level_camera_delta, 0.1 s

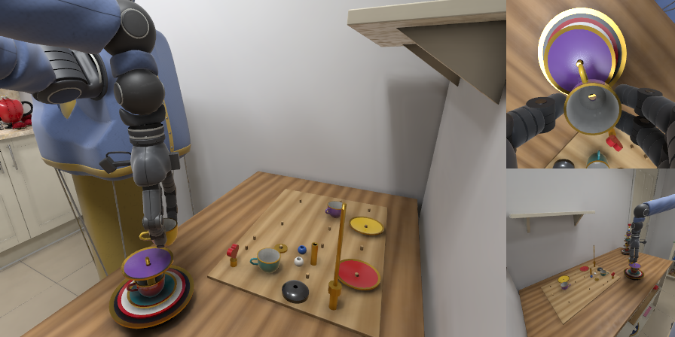R -188 299 478, 1 100 1, -17 -1 99, 47, tips 0 -35 177, 15 34 178, -15 34 178. Base. Camera 475, 0 35 94, 100 1 0

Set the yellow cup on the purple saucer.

R473504479499500501485t500509498i500493499m500492499 B500500500
